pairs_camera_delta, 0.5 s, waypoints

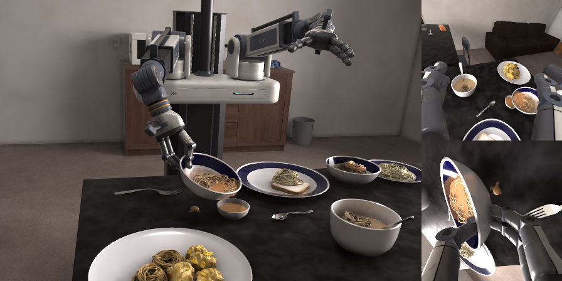R -70 64 1063, 40 92 3, -79 33 51, 0, tips 0 -12 145, 12 4 145, -12 3 145. L 289 -230 1051, -23 53 -81, -97 -20 15, 126, tips 0 75 145, 12 -74 147, -12 -74 147. Camera 483, 5 -96 -29

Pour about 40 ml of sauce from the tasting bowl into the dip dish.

R: position x=+0 y=-2 z=+0 rotation rx=-0.3 ry=+0.1 rz=-0.5 thumb thumb_x=+0 thumb_y=+21 thumb_z=-12 index index_x=+0 index_y=-13 index_z=-6 middle middle_x=+0 middle_y=-14 middle_z=-7 | L: position x=+0 y=+0 z=+0 rotation rx=-0.1 ry=+0.0 rz=+0.0
